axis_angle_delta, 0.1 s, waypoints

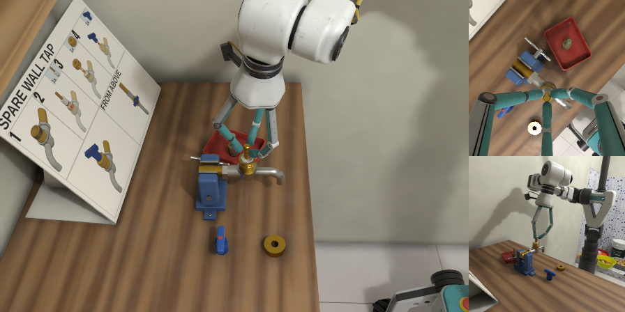R 666 -76 153, 13 -11 -99, -97 -20 -10, 14, tips 0 -14 199, 11 6 199, -11 7 199. Base. Camera 634 507 777, 6 -67 -74, -100 -5 -4

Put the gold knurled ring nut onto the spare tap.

position: -0.1 1.0 3.0; rotation: 0.12 0.29 0.95 4.7; gripper: 3.9; thumb: 0.0 -1.5 0.0; index: 1.3 0.8 0.0; middle: -1.3 0.7 0.0
base: 0.0 -0.1 0.0
